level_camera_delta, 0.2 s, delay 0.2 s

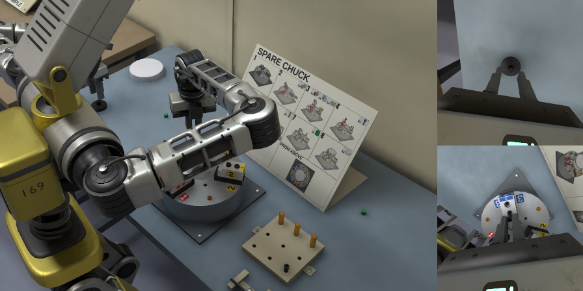R -71 867 997, 0 100 0, 97 0 25, 10. L -402 974 1313, -1 100 0, 70 0 -72, 34. Base. Camera 1032, 0 68 74, 100 1 0

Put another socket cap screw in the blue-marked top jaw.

R500510500500500500490 B500500500
